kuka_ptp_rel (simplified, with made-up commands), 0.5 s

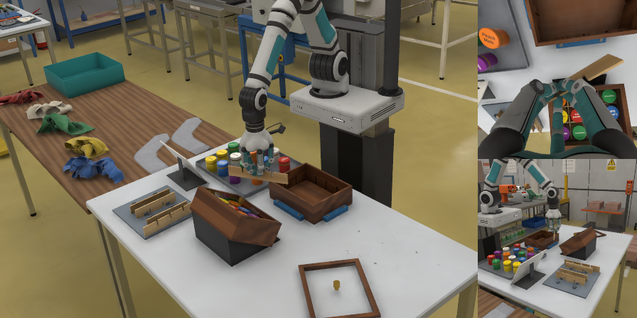R joints -11 20 118 -1 41 -12, 515 87 157, 1 -1 -100, 92 40 1, 10, tips 0 -7 145, 12 -2 147, 8 14 146, -9 14 147, -12 -2 147. Torso joints 758. Base. Camera 1522 1267 1044, -55 -69 -48, -75 66 -10

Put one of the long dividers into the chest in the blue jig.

PTP_REL {A1 -10.90, A2 -5.13, A3 12.96, A4 -0.60, A5 -7.67, A6 23.68}
GRIP(0.0)
